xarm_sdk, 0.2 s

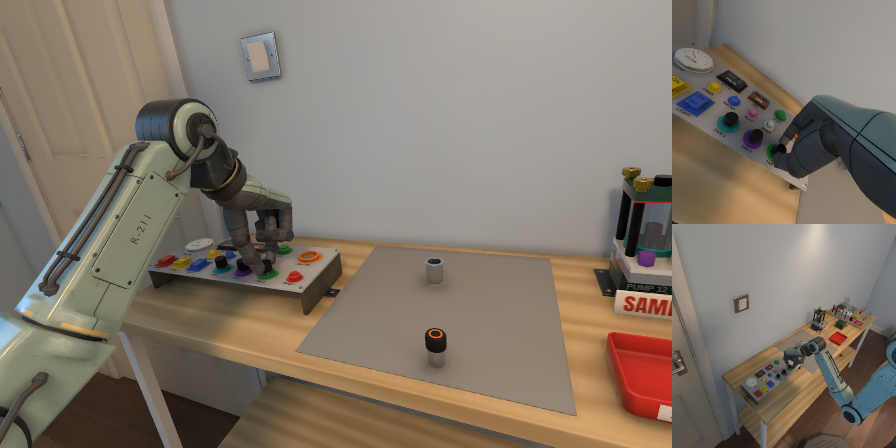R 481 172 78, -1 0 -100, 91 42 -1, 5, tips 20 40 148, 21 75 149, 9 54 76, -13 51 68. Camera 244 -345 333, 57 74 -35, 76 -64 -12
arm.set_servo_cartesian([480.9, 172.2, 77.6, -179.6, -0.2, 114.9])
arm.set_gripper_position(38)
arm.move_thumb(19.8, 40.1, 148.2)
arm.move_index(21.1, 74.9, 149.5)
arm.move_middle(8.6, 53.9, 76.2)
arm.move_ring(-13.4, 51.5, 67.7)

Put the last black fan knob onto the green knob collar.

arm.set_servo_cartesian([480.9, 172.3, 78.4, -179.6, -0.2, 114.9])
arm.set_gripper_position(45)
arm.move_thumb(19.8, 39.4, 148.1)
arm.move_index(21.0, 75.6, 149.4)
arm.move_middle(8.6, 53.0, 76.7)
arm.move_ring(-13.4, 50.6, 68.2)
